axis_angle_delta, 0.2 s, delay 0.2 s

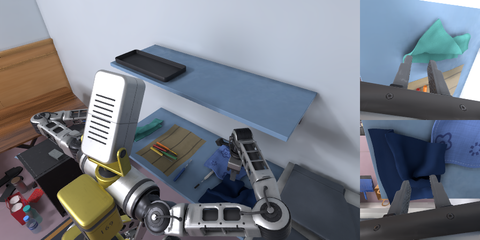R 405 -276 136, 0 0 -100, 97 22 0, 35. L 353 337 70, 51 -2 -86, 85 -17 50, 29. Base. Camera -152 -477 873, 59 51 -63, 64 -76 -3

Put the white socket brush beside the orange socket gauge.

right position: 0.1 1.0 -0.1; rotation: -0.01 0.00 1.00 5.0
left position: -1.0 -0.2 0.9; rotation: 0.39 0.16 -0.91 11.4
base: 0.0 0.0 0.0
